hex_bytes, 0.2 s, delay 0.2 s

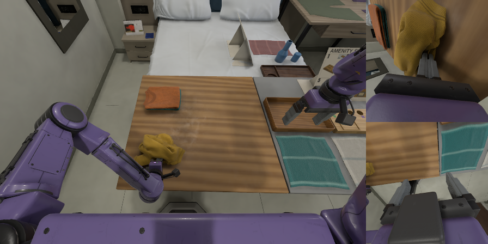R 401 439 290, 0 100 0, 100 0 0, 94. L -113 732 245, -1 71 71, 0 71 -71, 3. Base. Head 0 57. Camera 758, 0 84 54, 100 0 0

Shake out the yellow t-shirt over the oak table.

80080080080080080000080876D7BF800800800F7F800800800800800
